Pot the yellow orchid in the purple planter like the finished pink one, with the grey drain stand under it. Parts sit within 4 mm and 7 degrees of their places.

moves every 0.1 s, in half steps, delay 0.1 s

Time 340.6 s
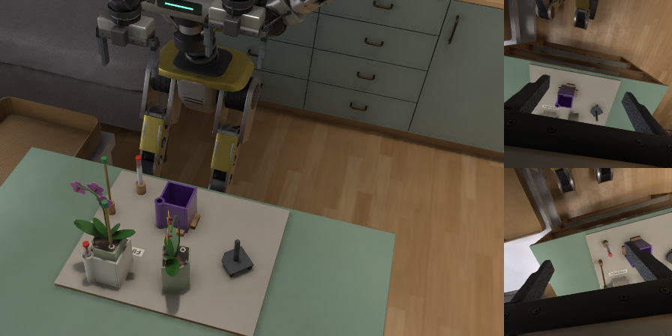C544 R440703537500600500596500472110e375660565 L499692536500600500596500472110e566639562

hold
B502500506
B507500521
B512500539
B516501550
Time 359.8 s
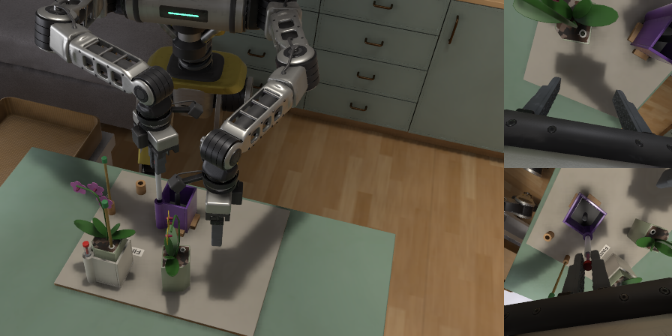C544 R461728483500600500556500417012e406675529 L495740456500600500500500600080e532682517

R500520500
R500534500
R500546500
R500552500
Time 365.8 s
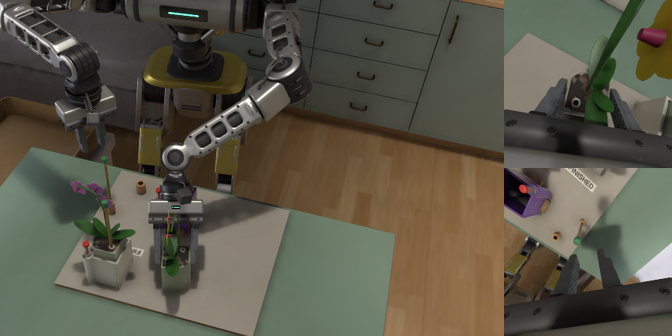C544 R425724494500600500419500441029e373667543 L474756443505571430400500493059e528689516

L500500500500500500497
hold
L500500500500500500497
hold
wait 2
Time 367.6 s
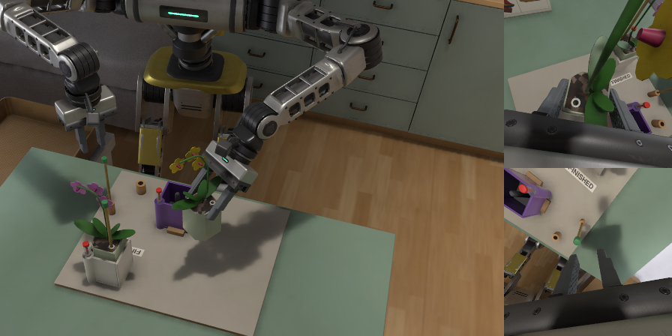C544 R425724494500600500419500441029e373667543 L485731463443571459442500581058e571681534

L469496576500572500500
L444494582500578500500
L436496578500574500500
L439500566502564500500
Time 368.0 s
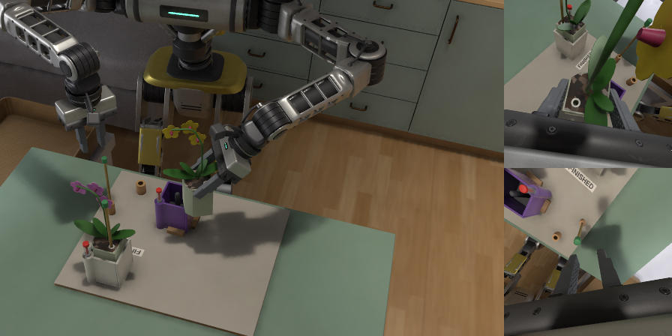C544 R425724494500600500419500441029e373667543 L477729480430571495493500600058e568688531

L457510547500548500500
L474518530500530500500
L489514515500514500500
hold
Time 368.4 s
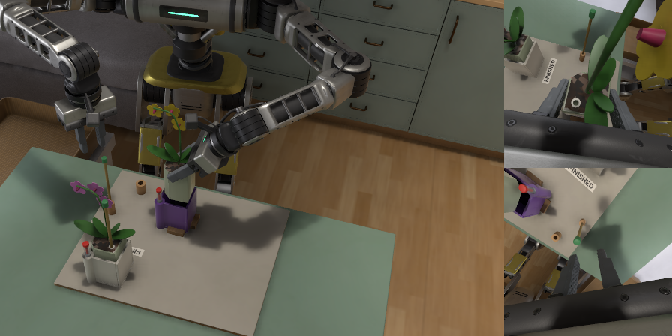C544 R425724494500600500419500441029e373667543 L469732489432571517524500597058e561691526

hold
L498502500
L498506500500498500500
L498512500
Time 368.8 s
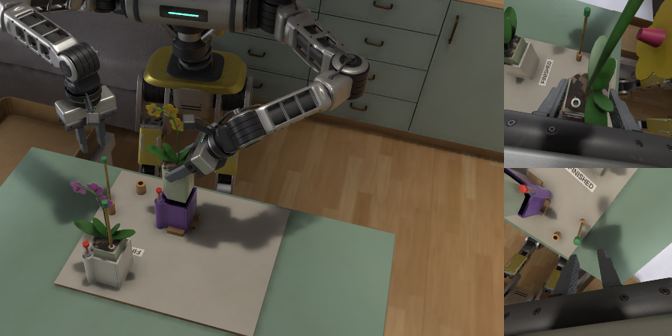C544 R425724494500600500419500441029e373667543 L468733489432571517524500597058e561691526

L500514500
L500514500
L500516500
L500524500
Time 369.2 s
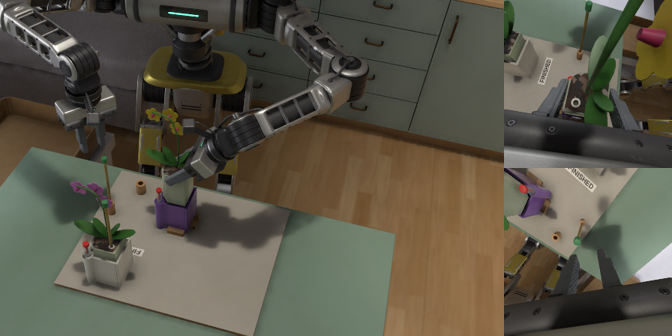C544 R425724494500600500419500441029e373667543 L468736489432571517524500597058e561693526

L500534500
L500538500
L500538500
L500538500e498512500
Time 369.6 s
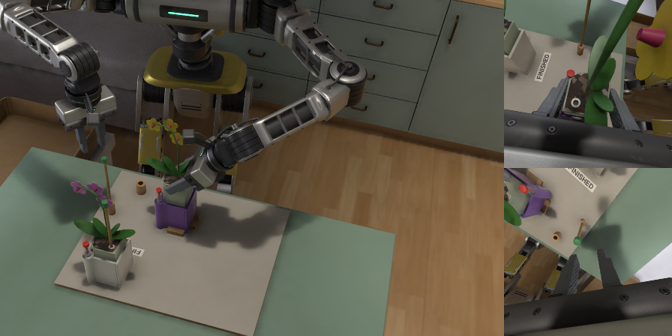C544 R425724494500600500419500441029e373667543 L468744489432571517524500597058e561697526

L502536500e498510500
L502528500
L500518500
L500508500
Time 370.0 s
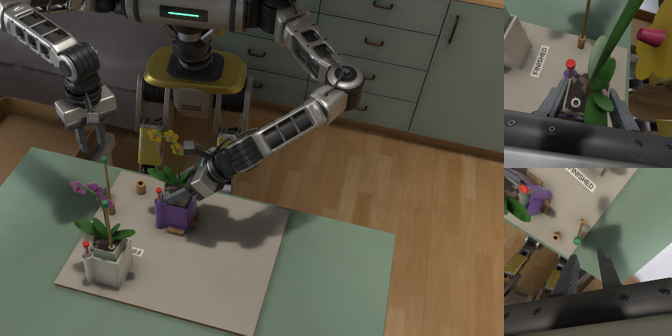C544 R425724494500600500419500441029e373667543 L468750489432571517524500597058e560699526

L500502500
hold
hold
L500502500500500500516
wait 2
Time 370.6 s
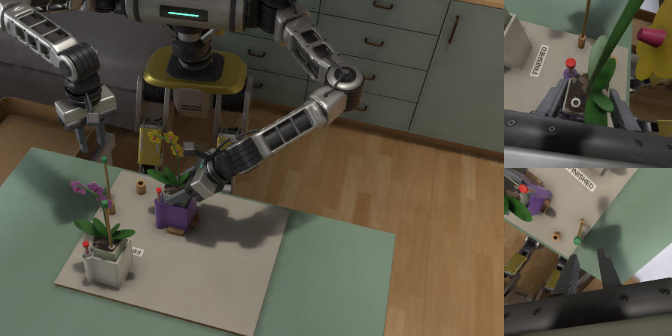C544 R425724494500600500419500441029e373667543 L468751489432571517524500597074e560699526

hold
L508490499
L524474494
R506500498 L541456489
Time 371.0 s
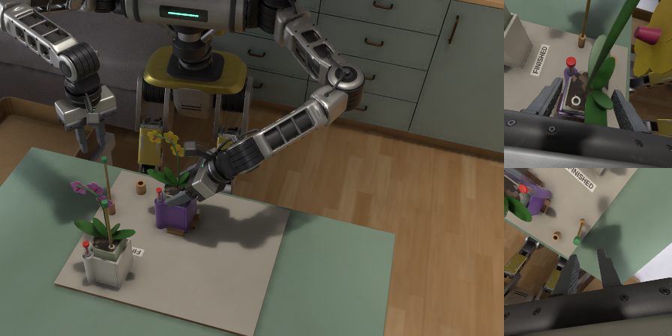C544 R425724494500600500419500441029e373667543 L470749489432571517524500597074e561699526

R519500493 L555442486
R527500490 L565434484
R527500490 L569430483
R519500493 L565432482
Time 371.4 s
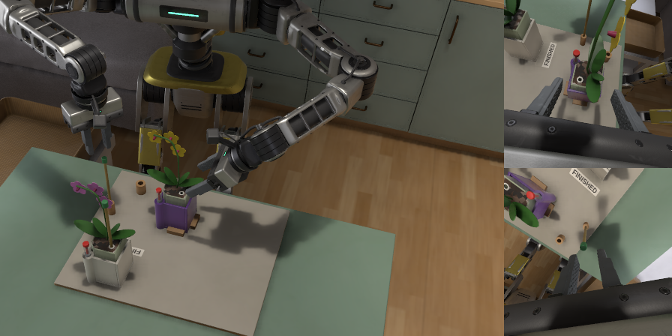C544 R430724492500600500419500441029e377667541 L484734485432571517524500597074e569693531

R508500497 L559438486
L549450489
L537460491
L523476494
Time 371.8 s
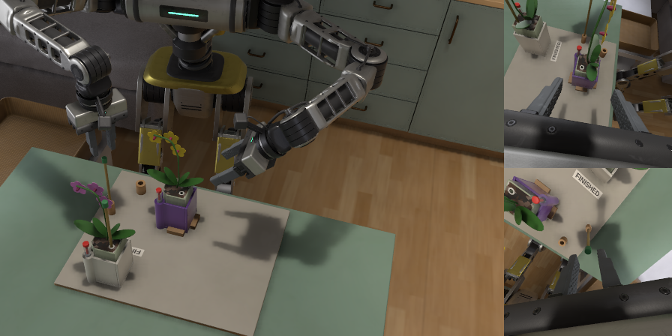C544 R431724492500600500419500441029e378667540 L495723483431571517524500597074e572689534

L508490497
L502498498
hold
hold
R500522500
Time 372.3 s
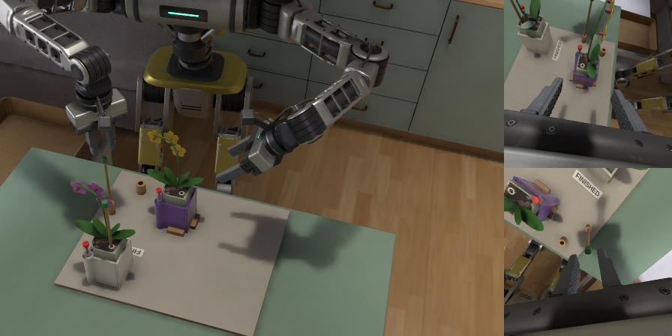C544 R431724492500600500419500441029e378667540 L497721482432571517524500597074e572689534

R500544502500502500495
R498550502
R500540500500500500497
R500524500
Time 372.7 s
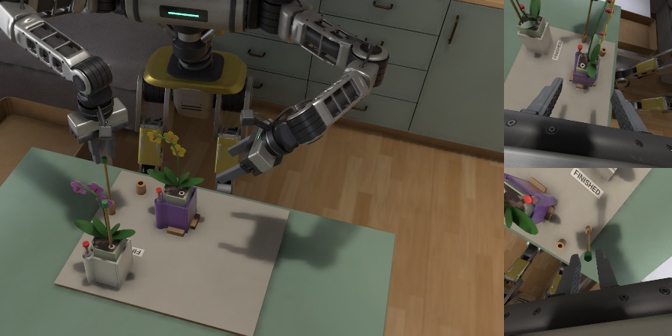C544 R431733492500600500419500442022e377671539 L497722482432571517524500597074e572689534

hold
hold
R500498500500500500495
hold
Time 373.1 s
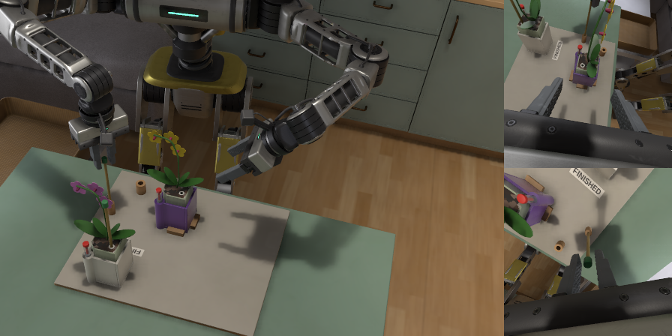C544 R431735492500600500419500442017e377672539 L497721482432571517524500597074e572689534

R500500500500500500495
hold
R500500500500500500497
hold
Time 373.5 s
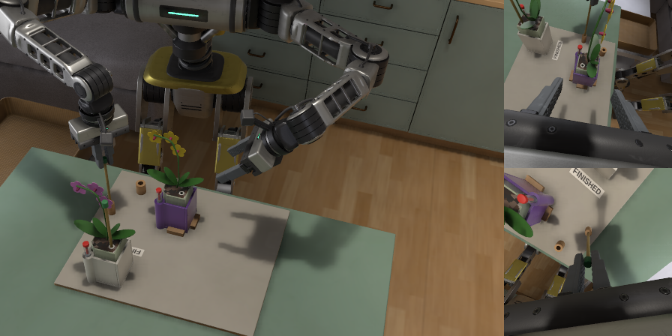C544 R431735492500600500419500442011e377672539 L497722482432571517524500597074e572689534

R500500500500500500497
R500500500500500500497
hold
R500500500500500500497
hold
R500496500
R500478500
R500454500
